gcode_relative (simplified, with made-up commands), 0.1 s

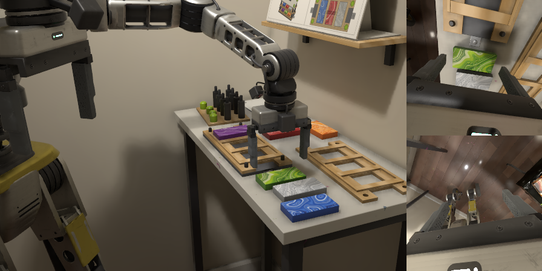R 348 -205 295, 0 0 -100, 0 -100 0, 110. L 517 276 58, 0 1 -100, 79 61 0, 110. Base. Camera 701 -591 465, -36 86 -37, 93 37 -5

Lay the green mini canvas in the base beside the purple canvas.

T2 G91 G1 X1.5 Y-1.6 Z-5.7 A-0.2 B0.1 C0.2 S109.9
